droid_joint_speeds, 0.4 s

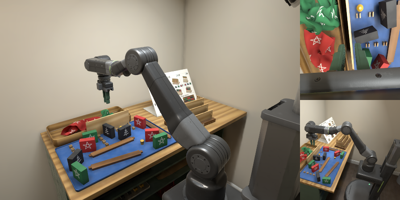R joints -11 52 39 0 89 101, 731 66 205, 0 0 -100, -100 0 0, 18. Torso joints 403. Base. Camera -268 495 618, 75 -56 -36, -60 -80 -2

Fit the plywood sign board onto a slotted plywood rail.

[0.00, 0.09, 0.23, 0.00, -0.31, 0.00, 0.76, 0.000, 0.000, 0.000, 0.000]
